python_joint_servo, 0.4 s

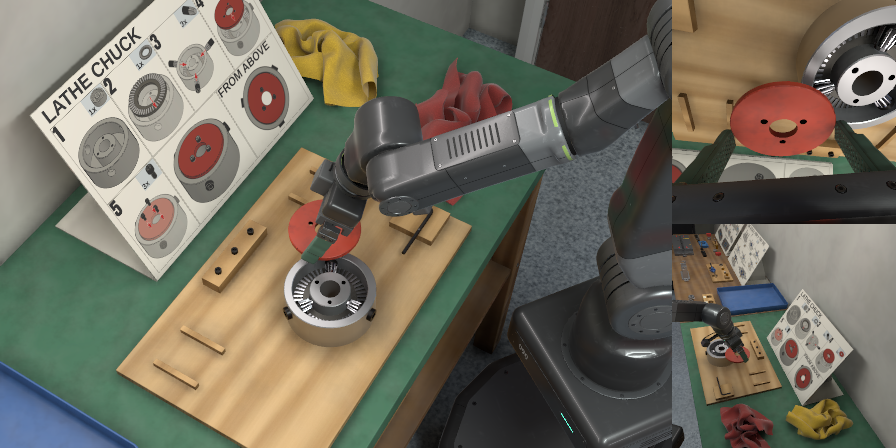R joints 22 13 104 -10 42 22, 430 -248 94, 30 -25 -92, 61 79 -1, 100. Torso joints 347. Camera 715 489 1147, -23 -55 -80, -92 39 -1
arm.servo_j([0.386, 0.230, 1.809, -0.173, 0.726, 0.379])
arm.gripper.move(0.100)
torso.move(0.347)

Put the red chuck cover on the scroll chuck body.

arm.servo_j([0.133, 0.223, 1.867, -0.374, 0.768, 0.935])
arm.gripper.move(0.090)
